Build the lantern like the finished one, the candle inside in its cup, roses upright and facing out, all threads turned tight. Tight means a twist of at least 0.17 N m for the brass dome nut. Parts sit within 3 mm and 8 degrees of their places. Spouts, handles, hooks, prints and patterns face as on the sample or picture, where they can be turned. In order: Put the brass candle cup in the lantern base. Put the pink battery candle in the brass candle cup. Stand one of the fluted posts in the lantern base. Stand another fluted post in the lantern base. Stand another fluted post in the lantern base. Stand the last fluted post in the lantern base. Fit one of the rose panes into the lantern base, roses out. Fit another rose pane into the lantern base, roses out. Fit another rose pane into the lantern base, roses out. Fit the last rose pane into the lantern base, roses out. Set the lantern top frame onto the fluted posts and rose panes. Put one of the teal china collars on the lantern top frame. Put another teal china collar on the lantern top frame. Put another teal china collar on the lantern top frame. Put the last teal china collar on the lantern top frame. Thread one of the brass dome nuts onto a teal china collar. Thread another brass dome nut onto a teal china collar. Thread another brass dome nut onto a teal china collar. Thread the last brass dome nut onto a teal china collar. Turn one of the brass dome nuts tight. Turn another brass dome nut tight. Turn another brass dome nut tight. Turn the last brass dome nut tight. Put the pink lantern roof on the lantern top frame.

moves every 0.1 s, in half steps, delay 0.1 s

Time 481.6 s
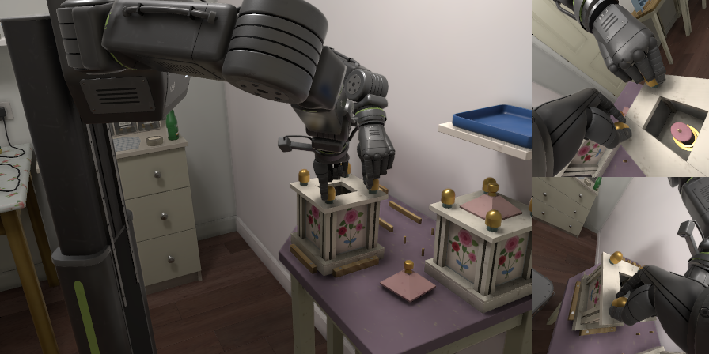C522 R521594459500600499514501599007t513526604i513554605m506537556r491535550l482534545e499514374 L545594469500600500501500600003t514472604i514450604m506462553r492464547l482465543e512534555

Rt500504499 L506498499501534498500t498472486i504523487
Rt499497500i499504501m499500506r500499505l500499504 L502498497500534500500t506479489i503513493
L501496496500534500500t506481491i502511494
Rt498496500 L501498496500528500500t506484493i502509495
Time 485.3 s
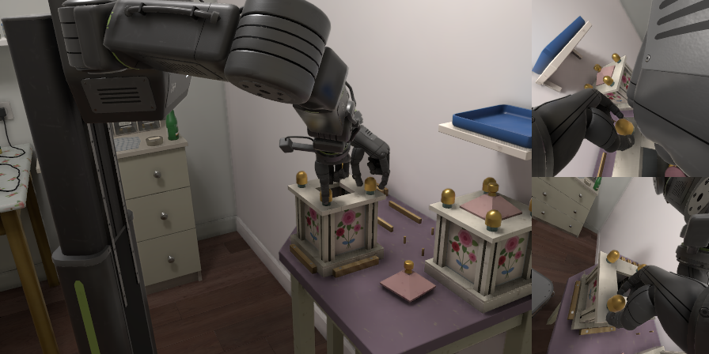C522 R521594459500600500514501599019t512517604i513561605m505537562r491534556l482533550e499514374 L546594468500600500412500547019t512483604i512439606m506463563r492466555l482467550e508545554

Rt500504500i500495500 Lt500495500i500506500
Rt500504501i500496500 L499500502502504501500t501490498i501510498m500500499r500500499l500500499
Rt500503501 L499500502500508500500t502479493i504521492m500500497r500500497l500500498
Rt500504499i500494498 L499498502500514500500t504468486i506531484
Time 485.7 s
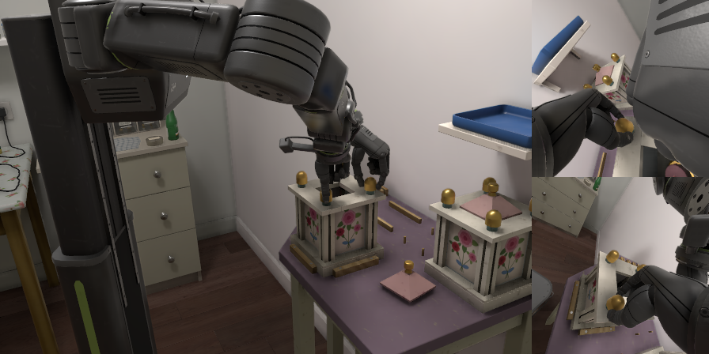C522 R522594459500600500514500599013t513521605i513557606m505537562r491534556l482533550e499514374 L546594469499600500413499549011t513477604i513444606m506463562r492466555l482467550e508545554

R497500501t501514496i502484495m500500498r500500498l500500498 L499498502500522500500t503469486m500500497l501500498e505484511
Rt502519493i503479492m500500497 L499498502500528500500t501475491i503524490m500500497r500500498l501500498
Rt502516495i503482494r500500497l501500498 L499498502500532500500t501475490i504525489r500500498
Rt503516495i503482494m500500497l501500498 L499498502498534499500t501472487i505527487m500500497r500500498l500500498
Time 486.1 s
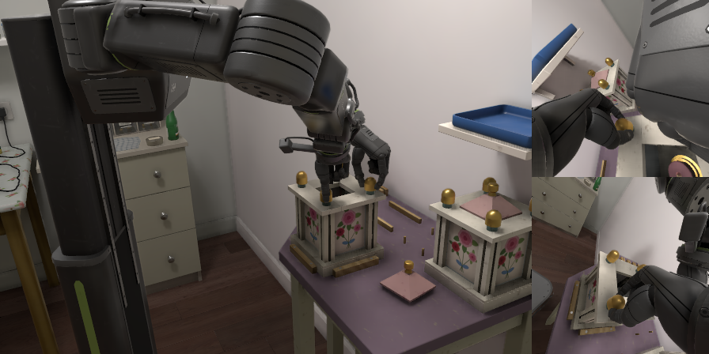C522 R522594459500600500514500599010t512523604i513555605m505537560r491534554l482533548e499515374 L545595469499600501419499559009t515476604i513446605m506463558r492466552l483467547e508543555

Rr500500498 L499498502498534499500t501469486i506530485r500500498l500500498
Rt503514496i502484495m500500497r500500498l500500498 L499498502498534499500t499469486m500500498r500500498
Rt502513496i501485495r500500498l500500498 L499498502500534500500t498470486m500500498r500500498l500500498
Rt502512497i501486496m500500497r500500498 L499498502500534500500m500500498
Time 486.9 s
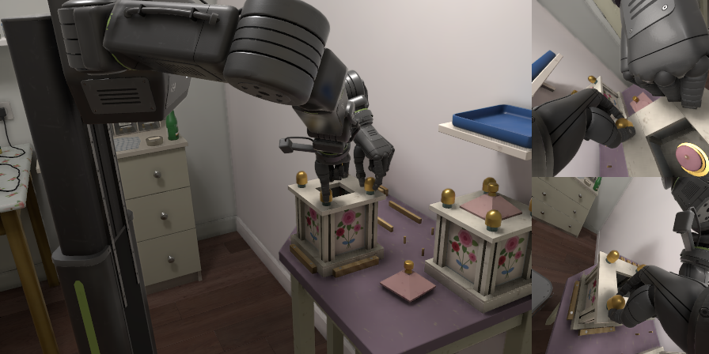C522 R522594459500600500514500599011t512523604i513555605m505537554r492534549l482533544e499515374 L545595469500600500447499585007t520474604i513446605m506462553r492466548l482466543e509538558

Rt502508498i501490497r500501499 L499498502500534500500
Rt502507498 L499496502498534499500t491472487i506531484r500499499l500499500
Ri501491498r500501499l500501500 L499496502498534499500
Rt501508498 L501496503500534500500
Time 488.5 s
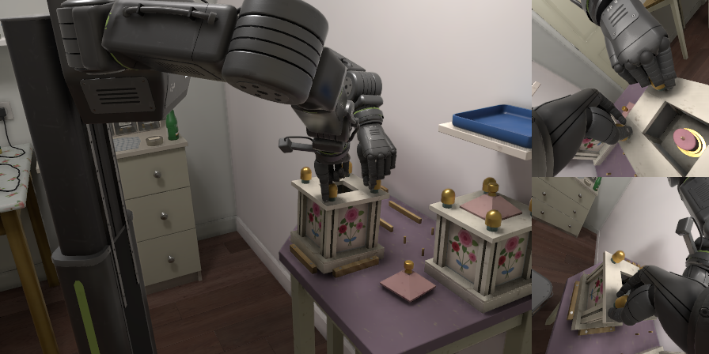C522 R521594459500600500514500599011t513524605i512558606m505536562r492534556l482533550e499514374 L545594469500600500483500599001t516471605i513450605m505463562r492466555l482467550e511534557

R499500502m500501503 Lt493504500
Ri500496499 Li500501500
Rt500497500i500499499 Lt493505500i500498500
Rt500494500i500503500 L502498504500498500500t492511499i499492500
R499502502t500494500i500504500 L504498505500496500500t492515499i499489500
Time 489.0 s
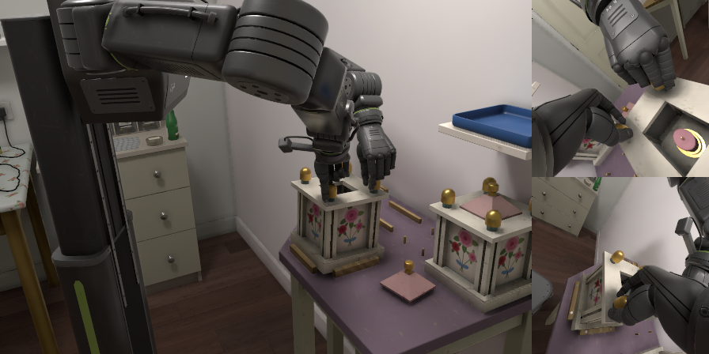C522 R521594459500600500514500599012t513522605i512558605m506536563r492534556l482533550e499514374 L545594469500600500483500598006t514475605i513449605m505463563r492466555l482467550e511534557

Rm500500499 L502498504500494500500t495512498i500491500
R499500502 L499498502498494499500t502503500
L496498499498494499500t505497501i500498500
Rm500500499 L496498499500492500500t505495501
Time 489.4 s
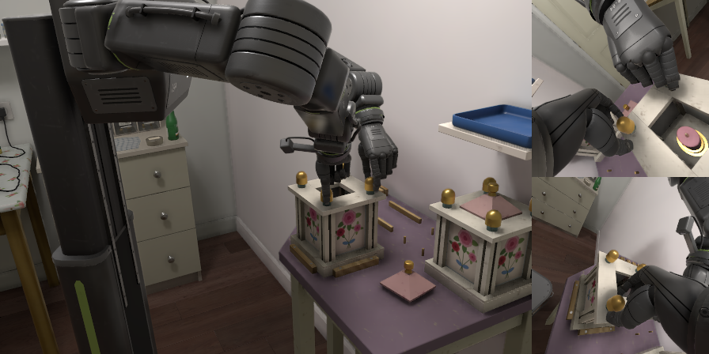C522 R522594459500600500514500599019t512518605i512561605m505537563r492534556l482533550e499515374 L546594469500600500480500598024t509487604i513438606m505463563r492466555l482467550e511534557

L497498501500480500500i500501500
L497500501500466500500
L497500501500438500500
L497500501500410500500
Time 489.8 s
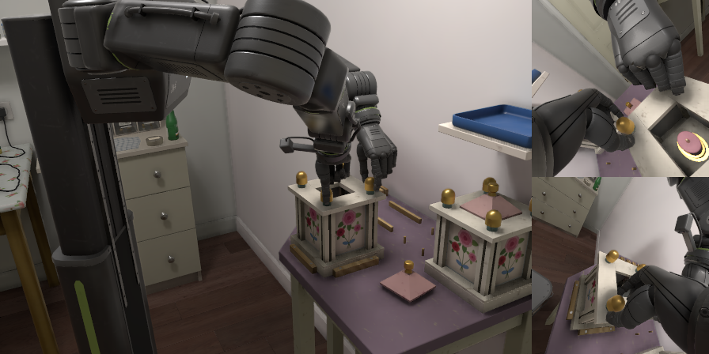C522 R522594459500600500514500599019t512517605i512561605m506537563r492534556l482533550e499515374 L546594469500600500467500594019t512483605i513439606m505463563r492466555l482467550e511534558

L497498501501390498500
L498496499499384497500
L501494498498410496500
hold
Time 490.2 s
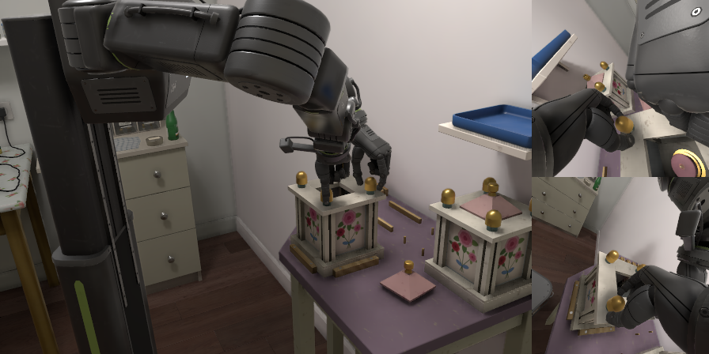C522 R522594459500600500514500599019t512517605i512561605m506537563r492534556l482533550e499515374 L546595469499600501420499560019t512483605i513439606m505463563r492466555l482467550e509540557

hold
hold
hold
hold
Rt500506500i500495500 L496500499t500495500i500506500
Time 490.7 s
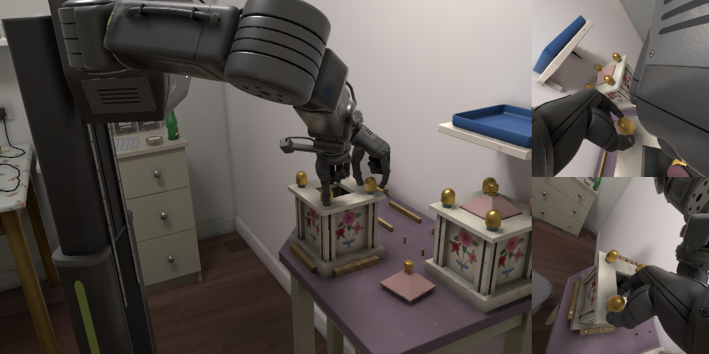C522 R522594459500600500514500599019t512517605i512561605m506537563r492534556l482533550e499515374 L546594469500600500412500547019t512483605i513439606m505463563r492466555l482467550e508544554

R497498498 L496500499502502501500t500489500i500511500
Rt500506500i500495500 Lt500495499i500505499
Rt501504499i501497499 L497500501500504500500t501485496i502515495m500500498r500500498l500500499
Rt501511497i502489497m500500498r500500498l500500498 L497500501500508500500t503474490i505526489m500500497l500500498
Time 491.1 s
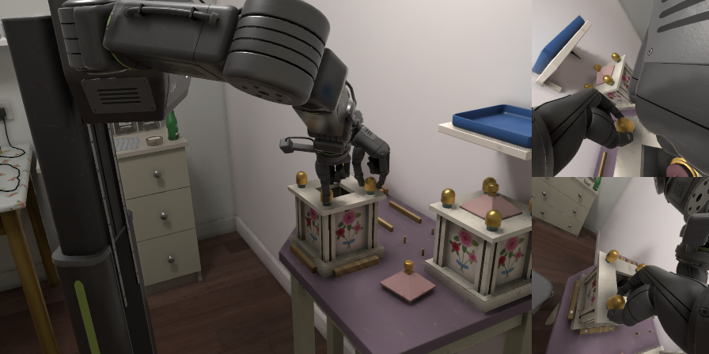C522 R522594458500600500514500599013t513522605i512557606m506537563r492534556l482533550e499514374 L546594469500600500412500548012t512478605i513444606m505463563r492466555l482467550e508544554

Rt502518494i503482494m500500497 L497498501500514500500t504468485i506531484r500500497l501500498
Rt502521493i503480493r500500497l501500498 L497498501500522500500i506530485m500500497l501499498
Rt502518494i502484494m500500497l501500498 L497498501500530500500t503468485i506531484r500500498l501499498
Rt501511497i501492498r500500498 L497498498498536499500m500500497r500500498l500500498
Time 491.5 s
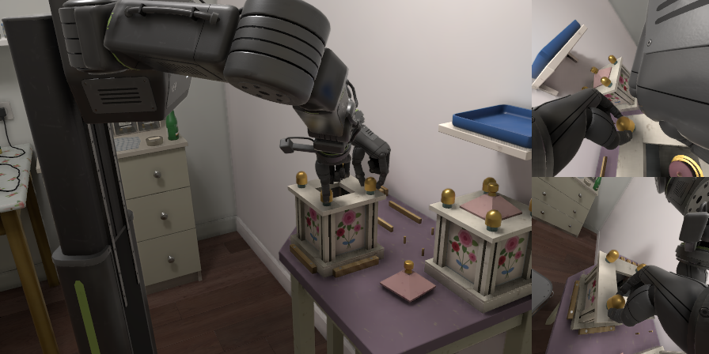C522 R522594458500600500514500599010t513523604i514555605m506537560r492534553l482533548e499515374 L546595469500600501417500555008t513475604i513445605m505463559r492466552l482467547e508543555

Rt501510497m500500497r500500498l500500498 L497498498498540499500t503470486r500500498l500500498e506474513
Rt502512496i501491497r500500498l500500498 L497498498500542500500
Rt502514496i501489497m500500497r500500498 L497498498500542500500m500500498r500500498l500500498
Rt502516495i501487496r500500498l500500498 L495498497500542500500
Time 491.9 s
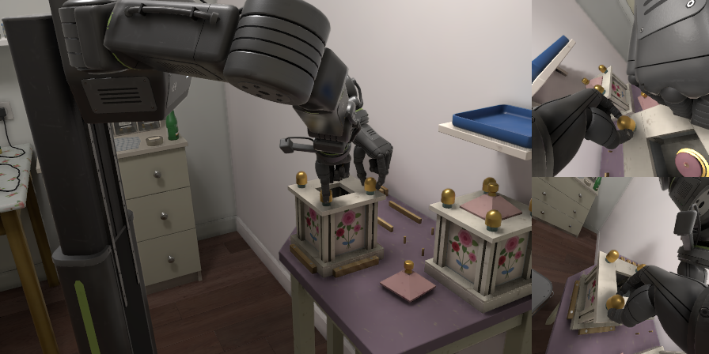C522 R522594458500600500514500599011t513522604i514555605m506537557r492533551l482533546e499514374 L546595469500600500431500572008t515475604i513445605m505463557r492466550l482466545e509539558

Rt502519494i502485495m500500498r500500498 L494498498500542500500
Rt502521493i502484494m500500498r500501498l500501498 L494498498500534500500t499470486m500500498r500499498l500499499
Rt502522493i502482494 L497498501499526502500
Rt502521493m500501498 L497498501499520502500
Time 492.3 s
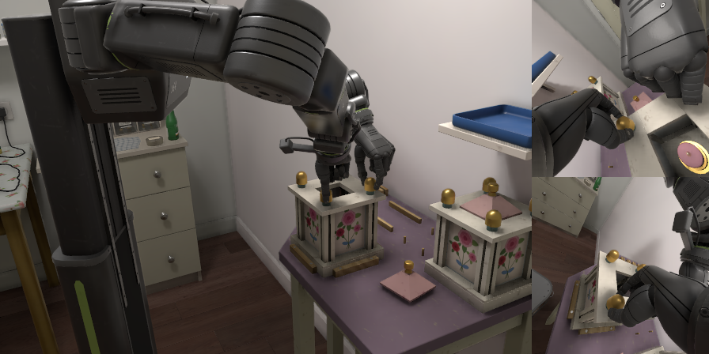C522 R522594458500600500514500599010t513523604i514555605m506537554r492534548l482534543e499514374 L546595469501600500448500585008t516475604i513446605m505463554r492466548l482466544e510536558

L497498501500516500500i506532484m500499499r500499499l500499499
R499498502t503519494i502484494r499501499l500501500 L497498501500514500500
Rt503517495i502486495 L497498501500516500500
Rt503515496i502487496 L496498499500524500500
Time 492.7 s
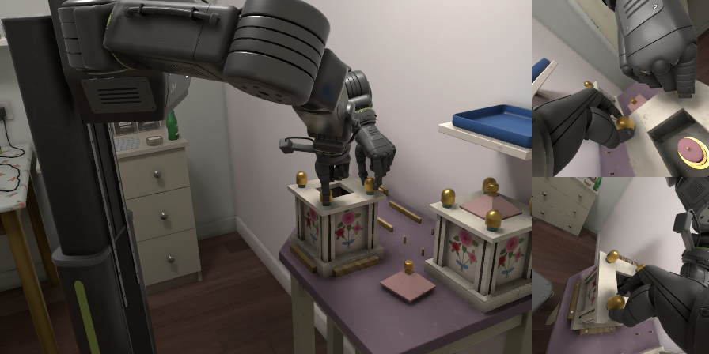C522 R522594458500600500513500599011t512523604i513555605m506538552r492535548l482535543e499515374 L546595469500600500456500590008t517474604i513445605m505462553r492465547l482465543e510534558

Rt503514496i502489497r500501499 L496498499500532500500t496471486i506532483r499499500
L496498499500530500500
Rt502514496 L497498501500524500500
L497496501500518500500
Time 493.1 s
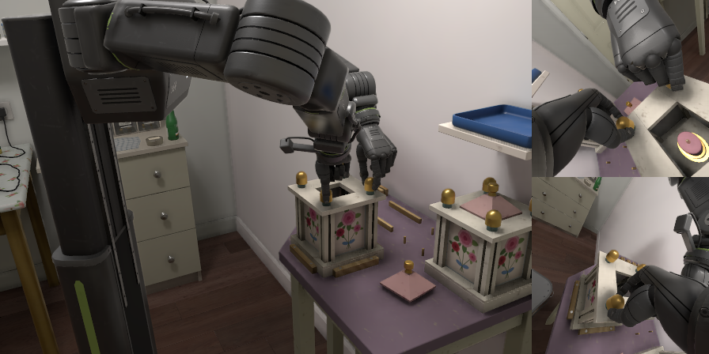C522 R522594458500600500513500599011t513523604i513555605m506538552r492536547l482535543e499514374 L546595469500600500470500595008t518474604i513445605m505462553r491464547l482465543e511533558

Rt502515495i501488496 L496498502500516500500
L496498502500516500500t493471486
L497498501500498500500
hold
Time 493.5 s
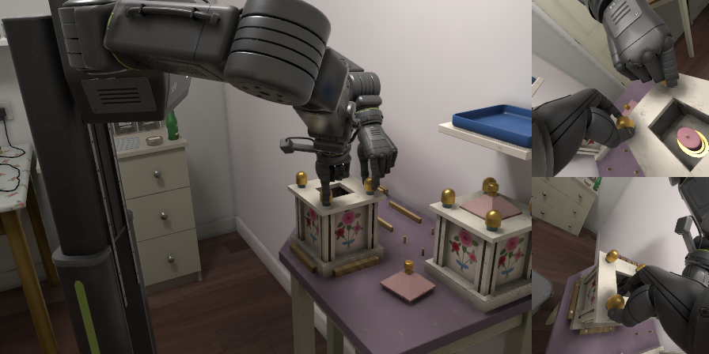C522 R522594458500600500514500599011t513523604i513555605m506538552r492536547l482535543e499514374 L546595469500600500478500598007t518474604i513445605m505462553r491464547l481465543e511533557

Lt491471486
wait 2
Rt502513497i502490497 Lt495476490i505527488
Rt501505499i501496499 L497496501t496491497i502511497
Rt500499500i500501500 Lt500501500i500499500
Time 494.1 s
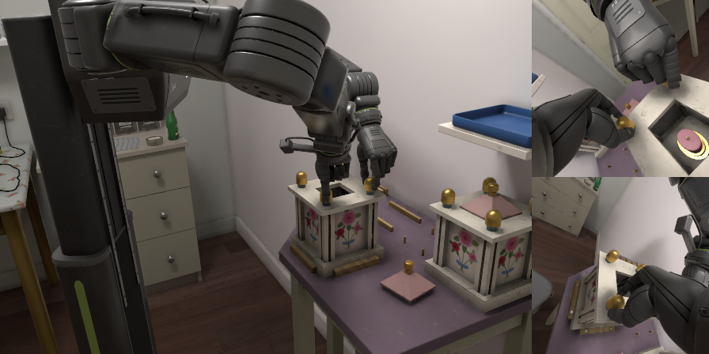C522 R522594458500600500514500599011t513523604i513555605m506538552r492536547l482535543e499515374 L546595469500600500474500597008t518474604i513445605m505462553r491464547l481465543e511533557

Rt500499500 Li500499500
Rt500499500i500502500 Lt499501500i500499500
Rt500498500i500502500 Lt499502500i500499500
Rt500497500i500503500 Lt499506500i501496500m500500501r500500501l500500501
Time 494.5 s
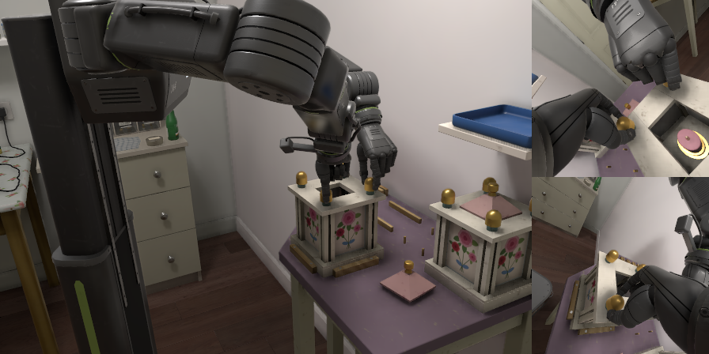C522 R522594459500600500514500599015t513520604i513557605m506538552r492536547l482535543e499514374 L546594469500600500475500597012t518477604i512443605m505462553r491464547l481465543e511533557

Lt497507500i501494500m500501504r500502503l500501503
Rt500498500i500502500m500499504r500500502l500499502 Lt496505500i500496500m500500505r501503504
R497498501m500498506r500499503l501498503 Lt496502500i500499500m500500505r500501504l501502504
R497488501i500501500m500499507r500498506l500498505 L497490501m500500505r500500503l501501502
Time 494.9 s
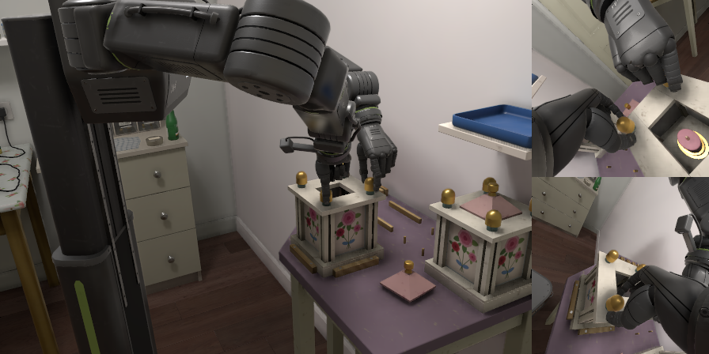C522 R522594459500600500514500599018t513518604i513560605m506537554r492536548l482534544e499514374 L546594469500600500475500597020t515483604i513438605m505463557r492466550l481466545e511533557

R500474500i500501500m500500505r500499503 L499476502i500501500m500501504r500500502
R513468492500510500500m500500504l500500503 L500460519500496500500r500500502l500500501
R532468480500524500500r500500502 L501448546500490500500
R550480471500536500500 L498454580500488500500m500500501r500500502l500500501
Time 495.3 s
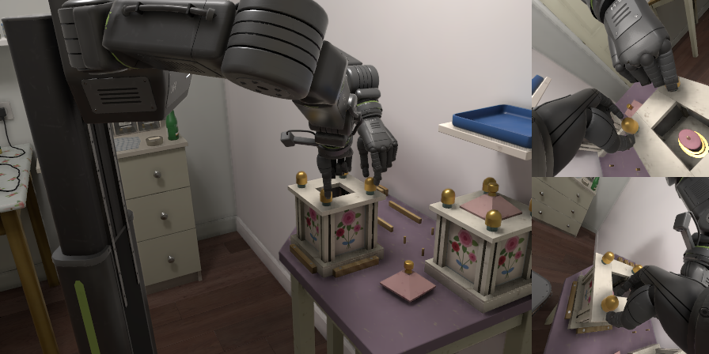C522 R523591458500600500516500599019t513517604i513561605m506536561r492534552l482533548e498513373 L546590470500600500474500597019t513483604i513438605m505464562r492466553l482467548e511531558

R562494464500544500500l501500501 L494466608500488500500l500500501
R567510463500548500500r500500502 L489480627l500500501
R571522461500550500500 L486486634500494500500r500500501l500500501e432474592
R571534461499550497500 L487490633500494500500
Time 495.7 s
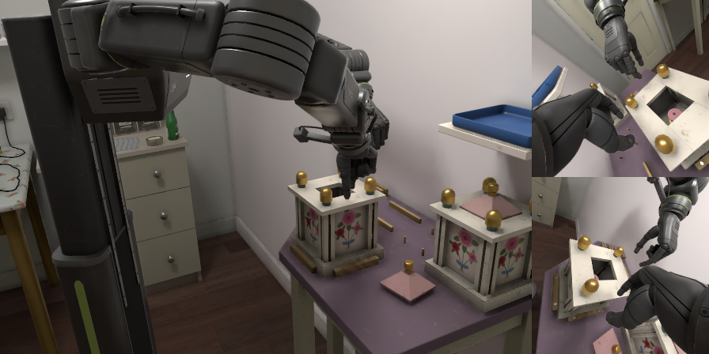C522 R534590452499600500540500592019t513517604i513561605m506536562r492534554l482533550e496513371 L546585488501600500468500595019t513483604i513438605m505464562r492466555l482467549e504527572

R571544458499550497500 L486490627500494500500l501500501
R569560457499550497500 L487494604
R571576458500550500500 L490494577502496501500
R568588458500548500500e509568527 L494496546
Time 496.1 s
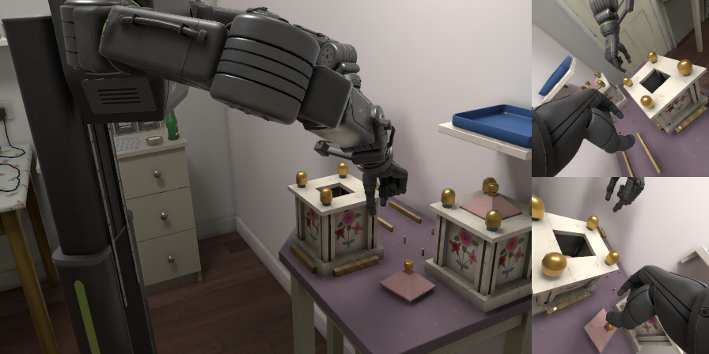C522 R546598445500600500565500576019t513517604i513561605m506536562r492534555l482533550e495519371 L544583508501600500465501594019t513483604i513438605m505464562r492466556l482467550e492524585

R567592460498546499500e508568532
R552582467499536497500
R533566479499524497500
R515542488 L497498501
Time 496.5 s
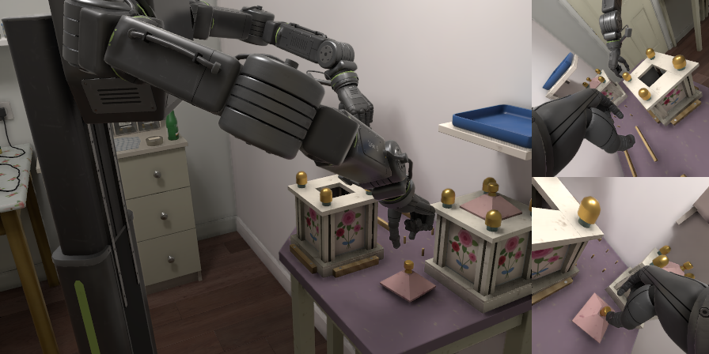C522 R557612439499600500581501559019t513517604i513561605m506536562r492534555l482533550e497529375 L544583512500600500464500593019t513483604i513438605m505464562r492466556l482467550e488523588

R502522497
R498508499
hold
hold
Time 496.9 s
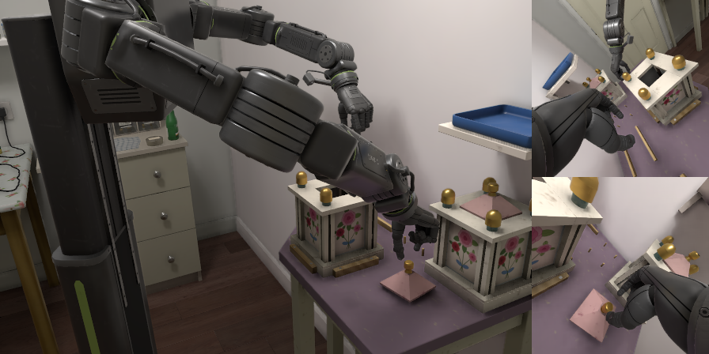C522 R558617438500600500583500556019t513517604i513561605m506536562r492534555l482533550e496534377 L543583512500600500464500593019t513483604i513438605m505464562r492466556l482467550e488523588

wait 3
R498498499 L497498498
hold
hold
R498506499
R498516499
R498528499500502500500
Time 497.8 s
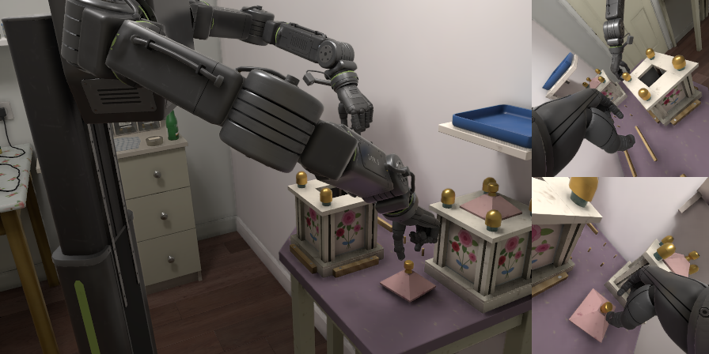C522 R558617438500600500583500556019t513517604i513561605m506536562r492534555l482533550e496534377 L543583512500600500464500593019t513483604i513438605m505464562r492466556l482467550e488523588

R496534499
R496532499
R497526501
hold
